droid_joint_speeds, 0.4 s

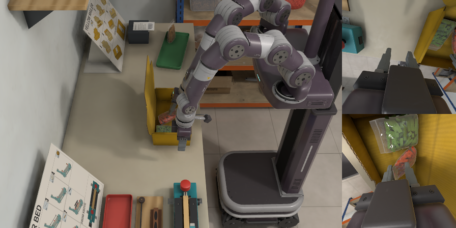R joints -37 49 31 72 -46 16 -8, 487 74 70, 34 0 -94, 94 -3 34, 32. L joints 13 43 17 97 3 19 -17, 469 282 115, 7 0 -100, -2 -100 0, 42. Torso joints 785. Base. Camera 532 1272 1344, -2 -68 -73, -100 2 0

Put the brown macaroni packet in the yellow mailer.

[0.07, 0.41, -0.60, 0.17, 1.26, 0.20, -1.28, 0.58, 0.00, -0.01, 0.00, 0.01, 0.00, -0.01, 0.00, 0.55, 0.000, 0.000, 0.000, 0.000]
